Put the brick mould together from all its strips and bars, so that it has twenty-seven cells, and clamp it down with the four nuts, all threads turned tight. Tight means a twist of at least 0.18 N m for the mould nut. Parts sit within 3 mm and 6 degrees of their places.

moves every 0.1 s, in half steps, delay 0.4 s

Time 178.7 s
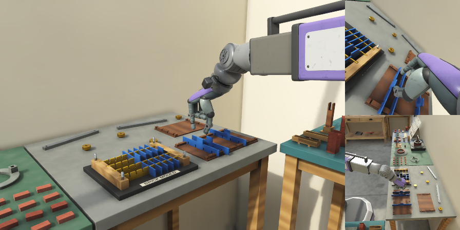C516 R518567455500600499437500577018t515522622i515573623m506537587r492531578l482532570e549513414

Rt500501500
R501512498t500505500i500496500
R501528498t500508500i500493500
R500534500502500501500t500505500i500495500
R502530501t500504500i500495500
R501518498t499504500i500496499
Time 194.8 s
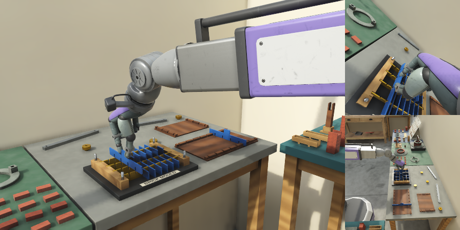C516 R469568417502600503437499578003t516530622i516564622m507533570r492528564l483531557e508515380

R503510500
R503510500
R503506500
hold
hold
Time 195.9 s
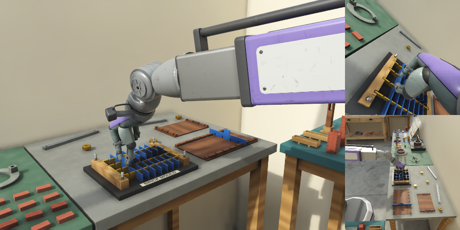C516 R469573417502600503437499578003t516530622i516564622m507533570r492528564l483531557e508518380

Rt500499500
Rt500496500i500504500
Rt500497500i500503500
Rt500496500i500503500m500500504r500500503l500500504
Rt500498500m500500507r500499505
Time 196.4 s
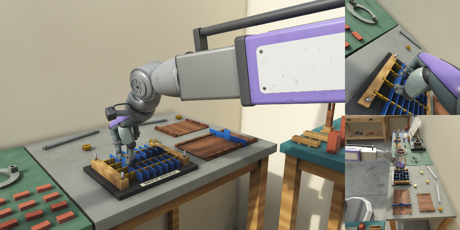C516 R469573417502600503437499578006t515528622i516566623m507533570r492528565l483531557e507518380

R503494500i499502500m499502511r499502508l500500509
R506480502m499502507r499501506
R512466507t500499500i499502500m500501505l500501507
R534462525t500498500i500502500m500501503r500501503l500501506
R559468545m500501503r500501503l500501505
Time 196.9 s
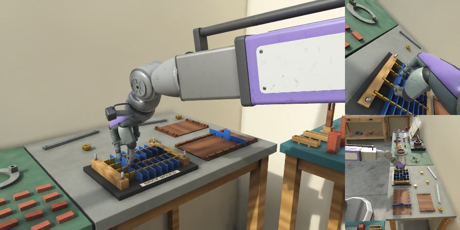C516 R469573417502600503437499578012t515524622i516570623m507533575r492528568l483531560e507518380

R579480562i500501500m500501503r500501502l500501502
R585492567499498502500m500501503r500501501l500501502
R588498569m500501503
R588498569
R591498571498500499500
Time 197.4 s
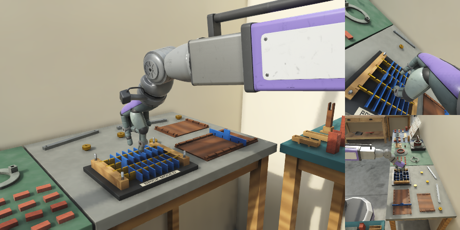C516 R478565424502600503437499578016t515522622i515572623m507535583r492530577l482532569e513513384

R590498570
R590498570
R587498568499500502500
R588498569
R590498570
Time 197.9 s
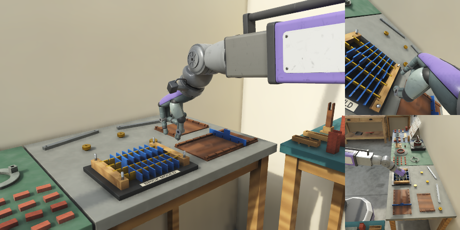C516 R498565440501600502437499577017t515522622i515573623m507536586r492531578l482532570e532512399

R588500569
R587500568498500499500
R583500565
R574500558
R551506541
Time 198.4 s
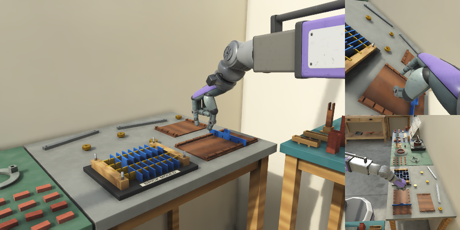C516 R523565460500600501436499577017t515522622i515573623m507536586r492531578l482532570e551512415

R530512523500500500500
R516510509
hold
hold
hold
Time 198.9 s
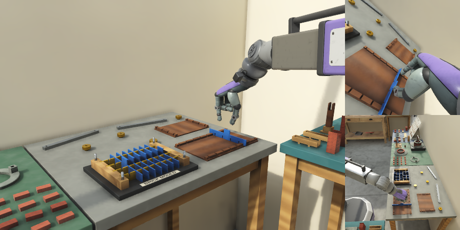C516 R540566473500600500436500577017t515522622i515573623m507536586r492531578l482532570e566513430

hold
hold
R500500497
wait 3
R500514497t500504500i500497500
R500532497t500505500i500495500
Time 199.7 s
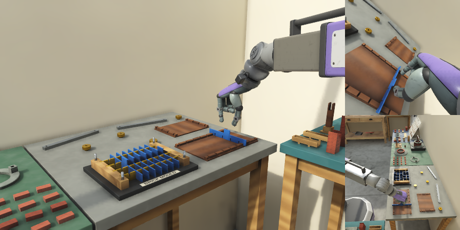C516 R542567475500600500436500577017t515522622i515573623m507536586r492531578l482532570e568514431

R501536498t500505500i500495500
R501528498t500505500i500495500
R501516498t500504500i501495499
Rt499504500i500496500
Rt500503499i500496500
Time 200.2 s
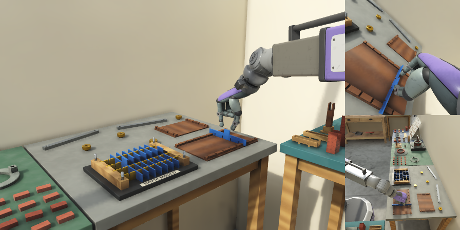C516 R541572474500600500436500577012t515526622i515569623m507536586r492531578l482532570e568517431

Rt501507498i501493499m500499496r500499496l501499497
Ri501492499m500498496l502499496
Rt501508498i501491499m500498496r500499496
Rm500498496r500499496l502499496
Ri501493499m500498496r500499496l501499496
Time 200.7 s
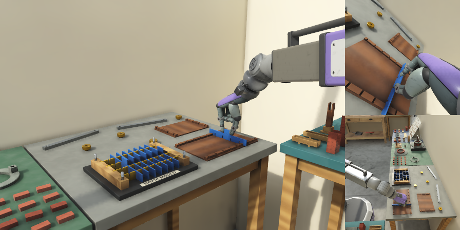C516 R542575474500600500436500577007t515529622i515566623m507536586r492531578l482532570e568520431

R501496498t501511496i501491498m500499496r500499496l501499496
R501482498t501514495i502488497m500499496r500499496l501500497
R501466498t501514495i502487497m500499496r500499496l501500497
R501446498t501514496i502485497m500499496r500499496
R501434498m500499496r500499496l500500498
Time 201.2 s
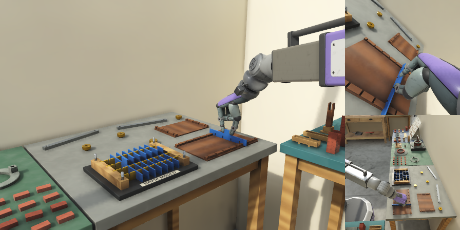C516 R542575474500600500436500577004t515529622i516564622m507533580r492530573l483530564e568520431

R500442500m500500497r500500496
R500460500i502488497m500500497l500501499
R501478498t501512496i501491498r500500497l500501499
R503488500t501510497i501494499m500501498
Rt501508498i500495499m500501500r499501498
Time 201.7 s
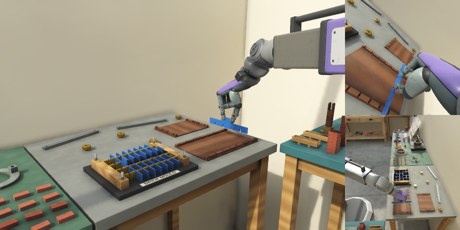C516 R542563474500600500436500577003t515529622i516563622m507532574r492528567l483530559e568512431

Ri500496499m500501502r499501499l501500502
Rr499501501l501500503
Rt502511497i501493499r500501500
R498498496t502513496i502491498m500500499r500500498l501500501
R485498486i501490498l501500499
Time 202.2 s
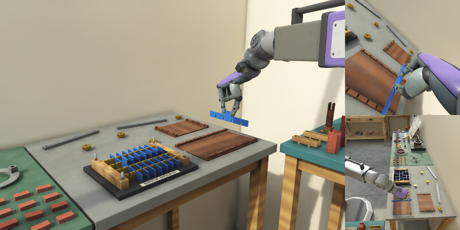C516 R542560475500600500436500577004t515529622i516563622m507532571r492528565l483531557e568507431

R469498474i501489498m500500498
R447498455500502500500t501514496i502486497
R430498440t501514495m500500498r500500498
R417498430
R411498428t501513496i501489498
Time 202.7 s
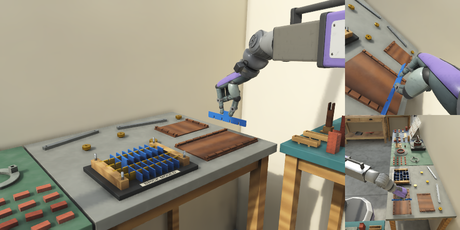C516 R539560473500600500436500577003t516530622i515564623m507533572r492529565l483531558e567507430

R410498427500500500500t501512496i501491498
R411498425t501511497i501492499
R411498425500500500500t501510497i501493499
R411498428
R411498428m500500501
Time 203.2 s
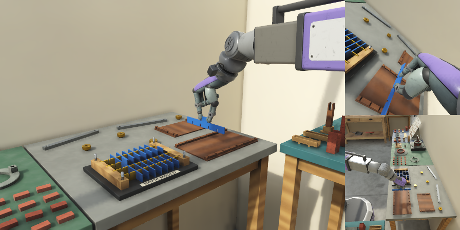C516 R522560459500600500437501578004t516529622i516563622m507533570r492529565l483531557e551507417

R413498427500500500500
R413498427
R411498428
R413498429499502502500t501511496i501491498m500500499
R415500431t501512496
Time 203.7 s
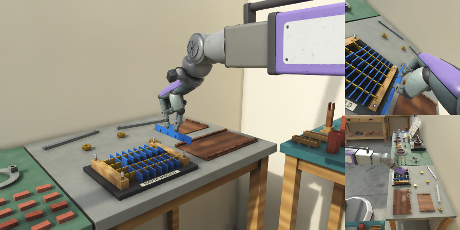C516 R495560438501600500437501578004t516529622i516563622m507533571r492529565l483531557e532507400

R423512437t501513496i501490498
R437524447t502514496i502487497
R464530468i502486497
R490530487
R501520498i502486497
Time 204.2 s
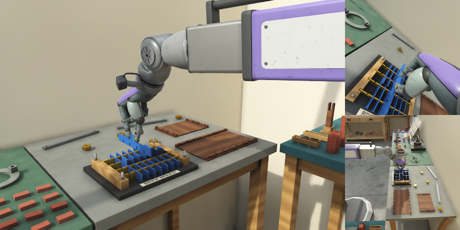C516 R472560420502600500438501579004t516530622i516564623m507533570r492529565l483531557e512507384

R503508500498500499500t501514495
Rt501513496i502489498
R503498500500500500500t500512496i501491498
Rt500511496i501492498
Rt500511497
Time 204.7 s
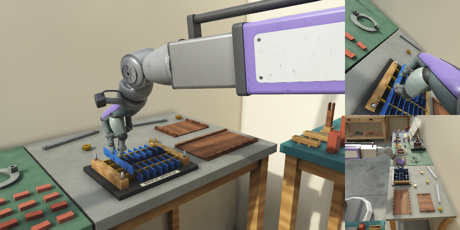C516 R465567414501600500438501579003t516529622i516563622m507533570r492529565l483531557e504513379

Ri501493499
Rt501513496i501491498
hold
R504498501t502513496i502490498
Rt502514496i502486497
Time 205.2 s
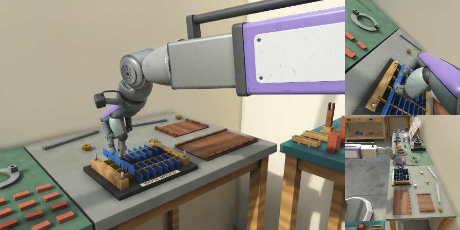C516 R465567414502600500438501579004t515529622i516563622m507533570r492529565l483531557e504513379

hold
Rt501514495
Ri502488497
R503498500502498501500t501512496i501491498
R503500500504498501500t501511497i501492499
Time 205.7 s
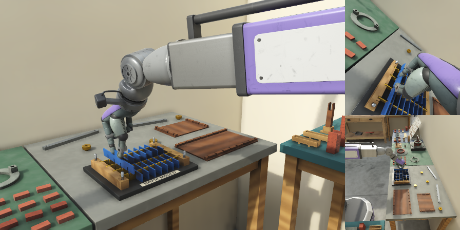C516 R465567414502600500438501579003t516530622i516563622m507533570r492529565l483531557e504513379

R503504500507498500500t501513496i502488497
R503510500t501514496i502486497
R503512500t501514495
R503512500
R503510500
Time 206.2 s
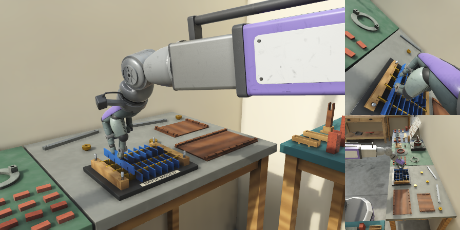C516 R466567414502600501438500578003t516530622i515564623m507533570r492529565l483531557e504514379

R503508500
R503508500t501514496i502489498
R503510500
R503508500t501513496i501490498
hold
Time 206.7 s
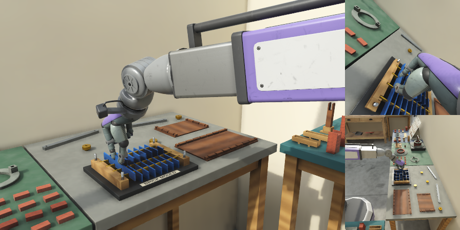C516 R465571414502600503437499578004t516529622i516563622m507533570r492529565l483531557e505517378

Rt501512496i501491498
R502498501
hold
Ri501490498
Rt502514495i502489497
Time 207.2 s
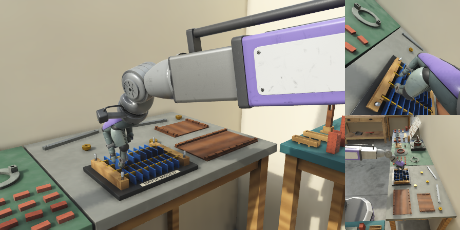C516 R466573414502600503437499578004t515529622i516563622m507533570r492529565l483531557e505519378

Rt502515495i502488497
Rt501507498i501493499r500500499
R503496500t500499500i500499500r500500501l500500501
Ri499500500r499500500l499500500
Rt500499500r500500499l500500499
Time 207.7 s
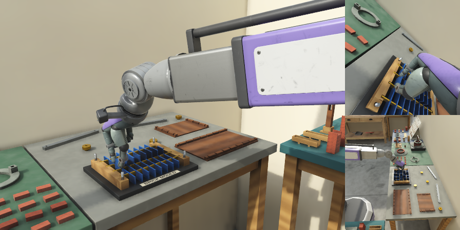C516 R465573414502600503437499578003t516530622i516564622m507533570r492529565l483531557e504519378

R503488500t500499500i500501500r500500499l501500500
R503474500t500499500i500501500l501500500
R503464500t500495500i500505500m500500501r500500501l500500501
R503464500t500495500i500507500m500502505r499501507l500499505
R502472501i500505500m500501510r499501506l500501508
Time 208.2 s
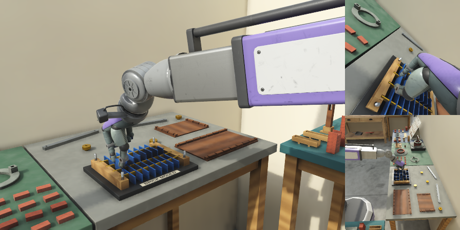C516 R466573414502600503437499578006t516528622i515565623m507533570r492529565l482531557e505518378

R503484500t500499500m499502512l500501505
R503494500t500501500r500501503l500502508
Rm500501503r500501503
Rm500501503r500501503
Rm500501503r499501503l500501503
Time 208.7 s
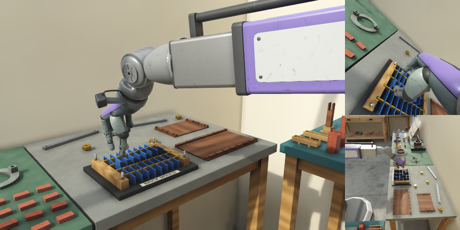C516 R465566414501600503437499578015t515523622i515571623m507534575r492529570l483530561e505512378

Rr499501503
Rt500499500i500502500m500501502l500501502
Rt499492502i501510501m499506512
Rt499480502i503521499m498520527
Rt500472500i507527497m498550535
Rt500475498i506522496m501556525
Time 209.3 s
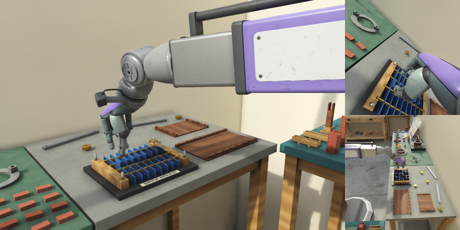C516 R465565414502600503437499578015t515524622i516571623m506536585r491531577l482532569e505512378

Ri505512497m502547510
Rm502526500
Rt500497500
hold
B504500500
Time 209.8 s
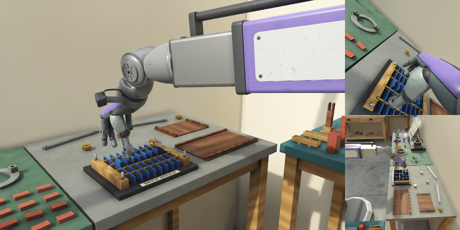C516 R465565414502600503437499578085t515494623i522601620m505588624r491532578l481533570e505512378

B514500500
B527500500
B540500500
B548500500
B550500500
